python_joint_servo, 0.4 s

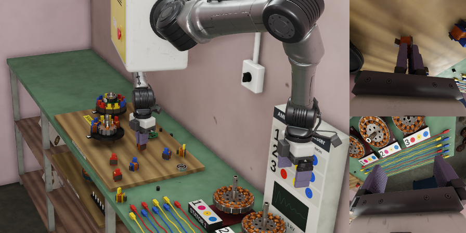R joints -43 121 -12 126 72 -30 56, 301 -447 1135, 0 0 -100, 0 -100 0, 94. L joints 4 61 -93 114 2 -53 -59, 51 302 875, 0 0 -100, 51 -86 0, 7. Torso joints 620. Base. Camera -350 -1648 1893, 24 88 -42, 97 -24 4
right.servo_j([-0.748, 2.110, -0.204, 2.195, 1.252, -0.528, 0.975])
right.gripper.move(0.094)
left.servo_j([0.068, 1.058, -1.624, 1.991, 0.030, -0.931, -1.023])
left.gripper.move(0.007)
torso.move(0.620)
base.move(0.000, 0.000, 0.000)

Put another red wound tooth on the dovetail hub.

left.servo_j([0.021, 1.205, -1.582, 2.188, 0.015, -0.982, -0.879])
left.gripper.move(0.000)
